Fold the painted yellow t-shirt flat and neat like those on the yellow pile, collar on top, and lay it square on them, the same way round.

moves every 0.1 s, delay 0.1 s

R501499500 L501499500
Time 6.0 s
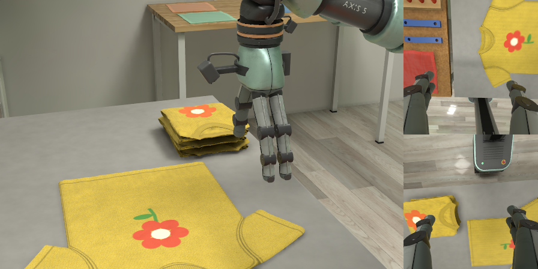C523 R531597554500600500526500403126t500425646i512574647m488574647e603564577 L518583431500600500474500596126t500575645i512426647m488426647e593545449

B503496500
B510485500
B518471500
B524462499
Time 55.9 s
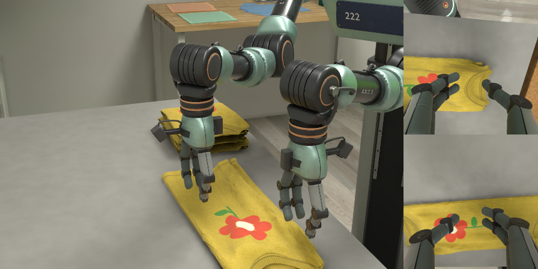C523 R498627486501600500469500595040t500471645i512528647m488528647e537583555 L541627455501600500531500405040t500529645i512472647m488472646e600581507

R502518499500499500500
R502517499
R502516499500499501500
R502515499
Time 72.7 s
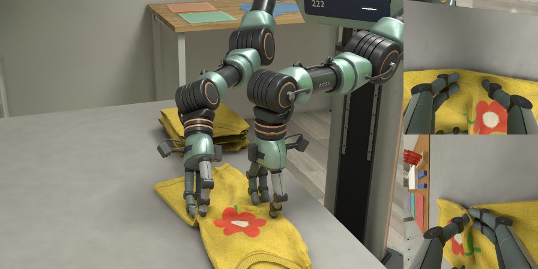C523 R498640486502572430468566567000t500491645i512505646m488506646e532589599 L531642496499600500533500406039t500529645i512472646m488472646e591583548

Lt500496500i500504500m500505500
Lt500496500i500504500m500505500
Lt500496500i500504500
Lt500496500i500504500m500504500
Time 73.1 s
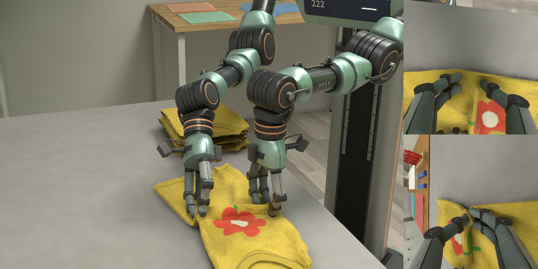C523 R498640486502572430468566567000t500491645i512505646m488506646e532589599 L531642496499600500533500406030t500524645i512477646m488477646e591583548

Lt500496500i500504500m500504500
Lt500496500i500504500m500504500
Lt500496500i500504500
Lt500496500i500504500m500504500
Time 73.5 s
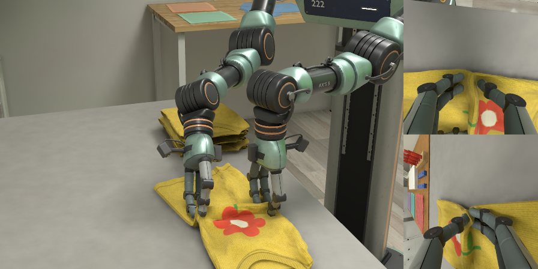C523 R498640486502572430468566567000t500491645i512505646m488506646e532589599 L531642496499600500533500406022t500520645i512481646m488481646e591583548

Lt500495500
Li500504500m500503500
Lt500495500m500503501
Lt500495500i500504501m500503501
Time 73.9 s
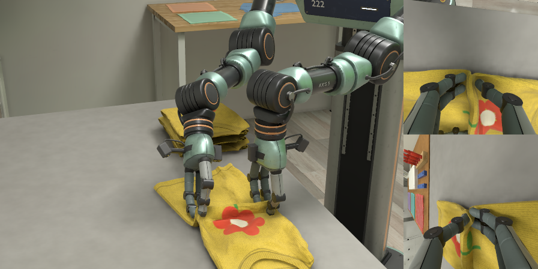C523 R498640486502572430468566567000t500491645i512505646m488506646e532589599 L531642496500600500533500406014t500516645i512485646m488484646e591583548

Lt500495500i500504500m500504500
Lt500495500i500505500m500505500
Lt500495500i500505500m500505500
Lt500499500i500505500m500505500
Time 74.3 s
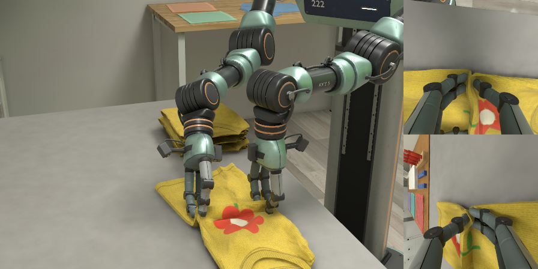C523 R498640486502572430468566567000t500491645i512505646m488506646e532589599 L531642496499600500533500406008t500512646i512488647m488486647e591583548

Li500506500m500506500
L502503501i500507499m500506499
L502503501i500507499m500507499
Li500508499m500507499
Lt500496499i500503499m500502499
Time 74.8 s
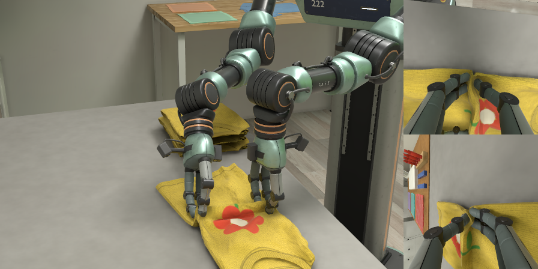C523 R498640486502572430468566567000t500491645i512505646m488506646e532589599 L531642496499600500533500406006t500513647i512491648m488490647e591583548

Lt500485494i500511495m500510496
L503503501t500475487i500518490m500518491
Lt500469482i500524487m500523488
hold
L502502502
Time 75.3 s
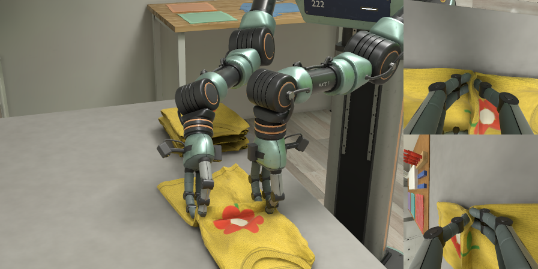C523 R498640486502572430468566567000t500491645i512505646m488506646e532589599 L531642496500600500533500406002t500512646i512493647m488492646e591583548

hold
hold
L502503502
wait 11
R500497501 L502499502501500501500
R500495501 L503495502501500502500
R500494501 L503492502501500502500
R501493501 L502490502502500502500
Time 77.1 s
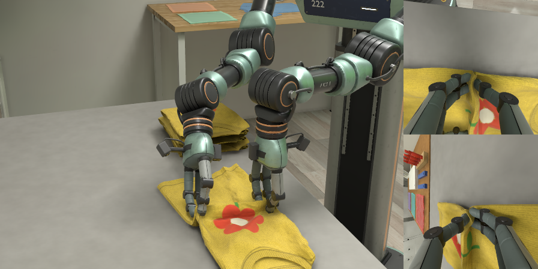C523 R498639486502572430468566567000t500491645i512505646m488506646e532589599 L531641496498600501533501406002t500512646i512493647m488492646e592584549

R501488500 L501487501502501503500
R501483500499501500500 L501483500501501504500
R501481501 L501481500501501504500
R501482501500501501500 L501481500502501504500
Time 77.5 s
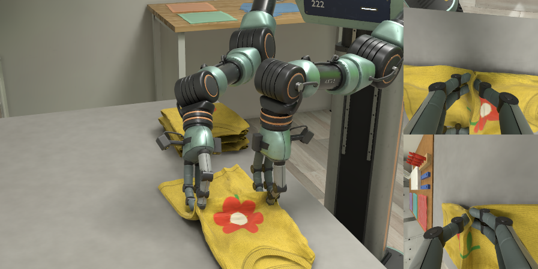C523 R498635485501571430468567567000t500491645i512505646m488506646e533590599 L531636496494600503532505405002t500512646i512493647m488492646e593585549

R500482500500501501500 L501481500502501504500
R500481500499501500500 L501481500501501504500
R500481500499501500500 L501481500501501504500
R501482501499501500500 L501481500502501504500
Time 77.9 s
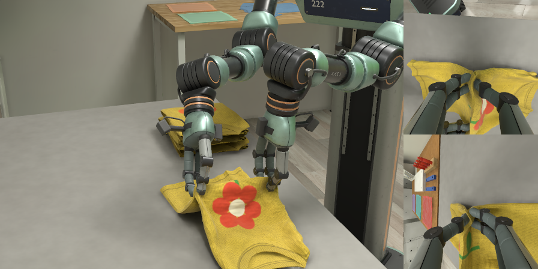C523 R498627485500571429469567567000t500491645i512505646m488506646e534590598 L531628495488599506530509405002t500512646i512493647m488492646e594586548

R501481500499501500500 L501482499502501503500
R500482499500501501500 L501482498502501503500
R500481498500501501500 L500481498501501504500
R500481498499501500500 L500481498501500504500
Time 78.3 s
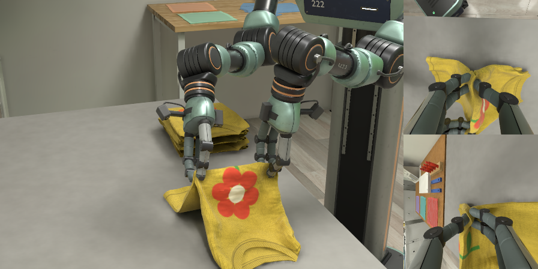C523 R498619485498571429469567567000t500491645i512505646m488506646e535589597 L531621495483598509528513405002t500512646i512493647m488492646e595584545

R499481499499502500500 L500481498502500504500
R500482499 L501482498502501504500
R500482499 L501482499501501504500
R500482499499501500500 L500482499501501504500
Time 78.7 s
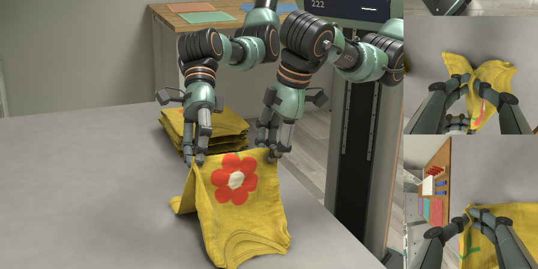C523 R497612484497570429470567568000t500491645i512505646m488506646e535586595 L531613493477597511526517405002t500512646i512493647m488492646e595582542

R500489500 L500489499
L501496500
hold
hold
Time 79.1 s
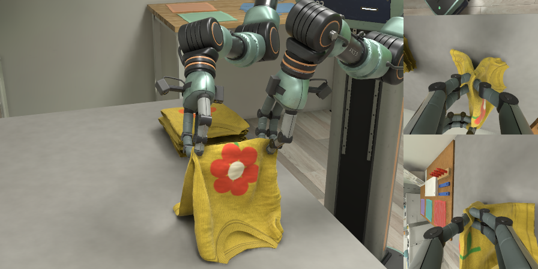C523 R497607483496570428471568568000t500491645i512505646m488506646e534585594 L531608493474596512525519405002t500511646i512493647m488492646e596581541

hold
hold
hold
hold
hold
hold
R501498501
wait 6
R500498501 L501498501
R500493500 L500492499500500501500
R499487499500501501500 L499486497501500502500
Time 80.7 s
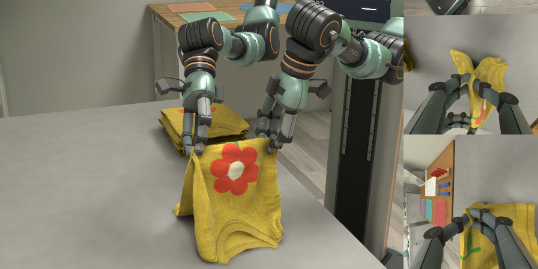C523 R497607483496570428471568567000t500491645i512505646m488506646e534585594 L531608493474596513525519405002t500511646i512493647m488492646e596581541

R500484498 L499484497501501503500
R500485497 L500484497501501503500
R500484497499500500500 L500483496501500503500
R499484498 L499483496501500502500
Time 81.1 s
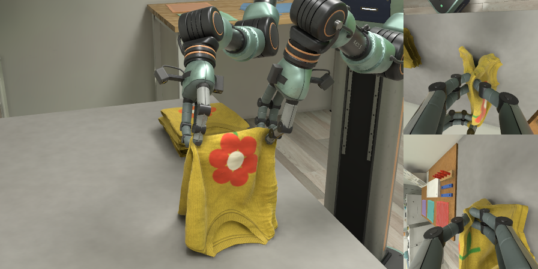C523 R497601481495570428471568568000t500491645i512505646m488506646e534582593 L530601491470594514523522405002t500511646i512493647m488492646e596578538

R499485498499501500500 L500484497501501502500
R499484497 L499483497501501503500
R500485497 L500484497
R500484497500500501500 L500484497500500502500
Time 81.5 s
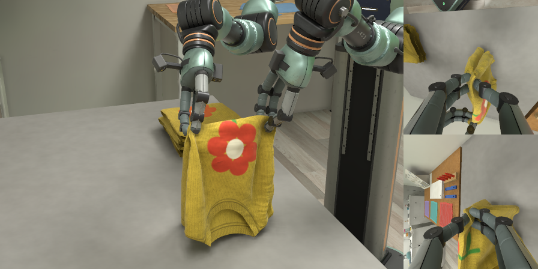C523 R496594479494569428472568567000t500491645i512505646m488506646e533579591 L529595489467593516522524405002t500511646i512493647m488492646e596574535

R499486497 L499485496500500502500
R499486497 L499486495
R498487497 L499487495
R498487496499501500500 L499487496500500501500
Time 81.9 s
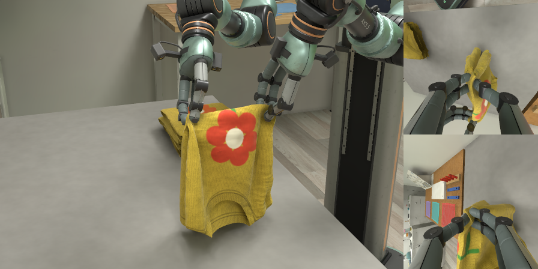C523 R495589477494569428471568568000t500491645i512505646m488506646e531574589 L529589486465592516521525405002t500511646i512493647m488492646e596569532

R499488496 L499488496
R499487496 L499487496
R499487496 L499487496
R499487497 L499487495
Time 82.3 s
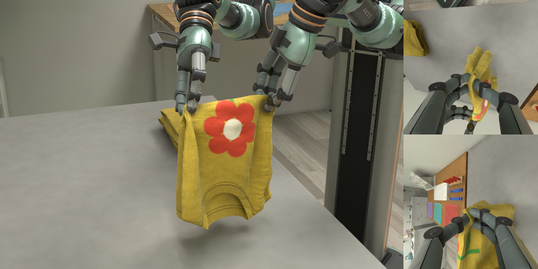C523 R494583475493569428472568567000t500491645i512505646m488506646e529569587 L528584484465592516521525406002t500511646i512493647m488492646e596563530

R499487497 L499487495500500501500
R499487497 L500487496
R499487496 L500487496
R499487497 L500487496
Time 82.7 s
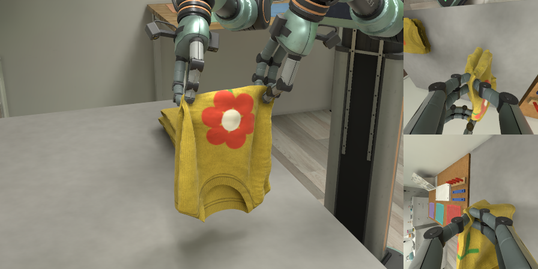C523 R494578472493569428472568567000t500491645i512505646m488506646e528563585 L527578481464592517521525406002t500511646i512493647m488492646e595557528

R499492499 L500492498
hold
hold
hold
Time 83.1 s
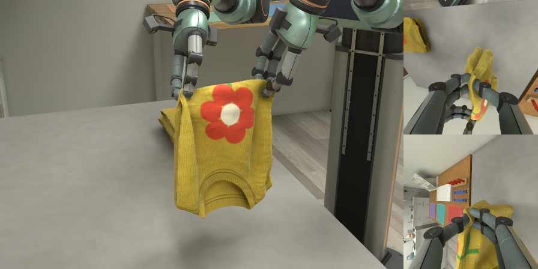C523 R493576471493569428472568567000t500491645i512505646m488506646e527559585 L527576479464592517521525406002t500511646i512493647m488492646e595553527

hold
hold
L500499503
hold
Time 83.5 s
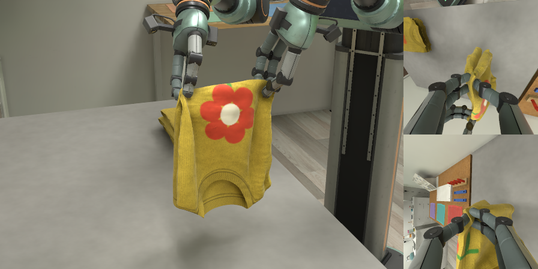C523 R493576471493569428472568567000t500491645i512505646m488506646e527559585 L527576480464592517521525406002t500511646i512493647m488492646e595553527

hold
R501498503 L501498502
hold
hold
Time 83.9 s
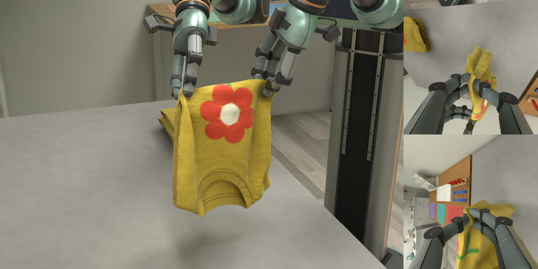C523 R493576472493569428472568567000t500491645i512505646m488506646e527559585 L526576480464592517521525406002t500511646i512493647m488492646e595553527

hold
hold
hold
hold
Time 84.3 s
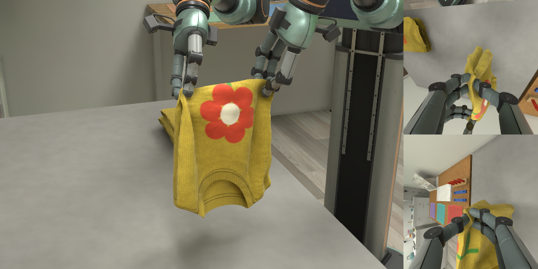C523 R493576472493569428472568567000t500491645i512505646m488506646e527560585 L526576480464592517521525406002t500511646i512493647m488492646e595553527

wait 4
B499499500
B495496501
B488490501
L501498504500501500500 B480483502
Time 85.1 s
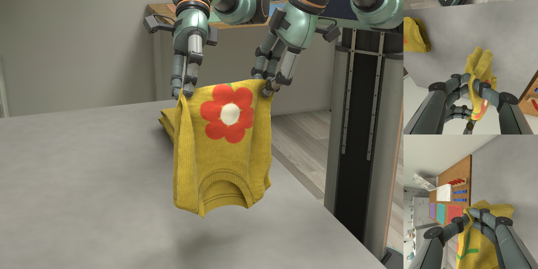C523 R493576472493569428472568567000t500491645i512505646m488506646e527560586 L527576480464592517521526406002t500511646i512493647m488492646e595553528

B472475503
B465469504
B459465505
B455461505
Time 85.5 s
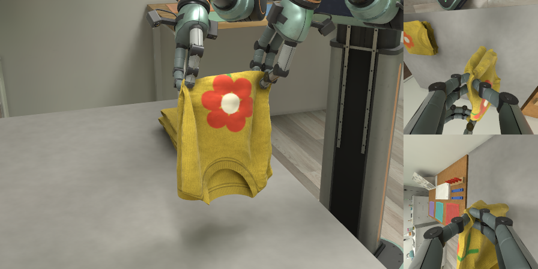C523 R494576486494569428471568567000t500491645i512505646m488506646e526560600 L527576495464592517521526406002t500511646i512493647m488492646e595552543

R501499502 B452459505
B451457505
B450457506
B451457506
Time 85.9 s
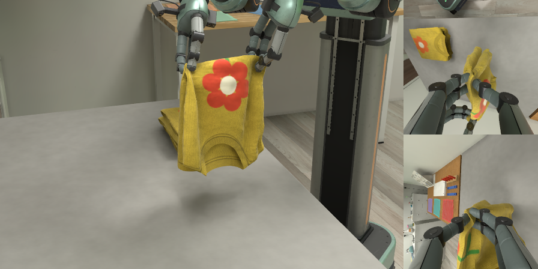C523 R494576512495569427470568567000t500491645i512505646m488506646e525560626 L527576521464592516522526406002t500511646i512493647m488492646e595552570

B452458505
B456462505
L501499502 B461467504
B467472504
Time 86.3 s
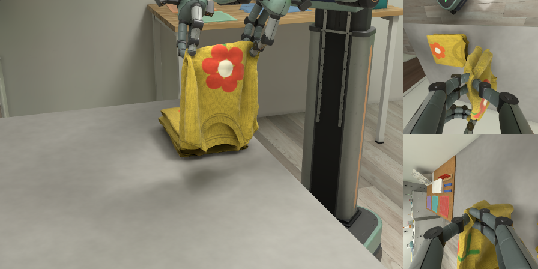C523 R494576539496568427469568566000t500491645i512505646m488506646e523560653 L527576548464592516524525406002t500511646i512493647m488492646e594552598

B473476503
B480482502
B488490501
hold
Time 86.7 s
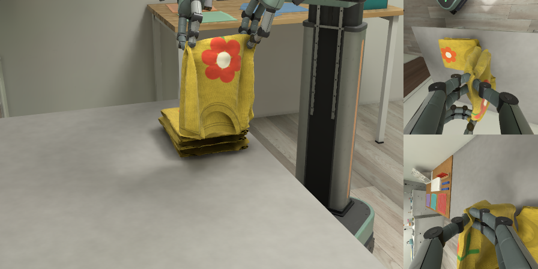C523 R494576554497568427468569566000t500491645i512505646m488506646e521559668 L527576564463592515525525407002t500511646i512493647m488492646e593552614

hold
hold
hold
hold
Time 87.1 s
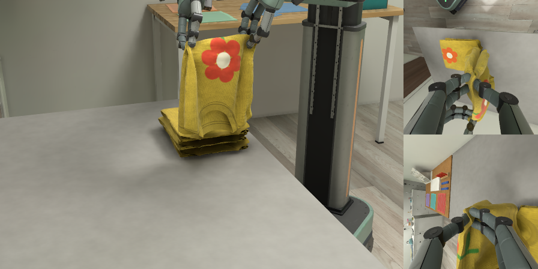C523 R494576554497569427468568566000t500491645i512505646m488506646e521559669 L527576564463592515525526407002t500511646i512493647m488492646e593552615

hold
hold
hold
hold
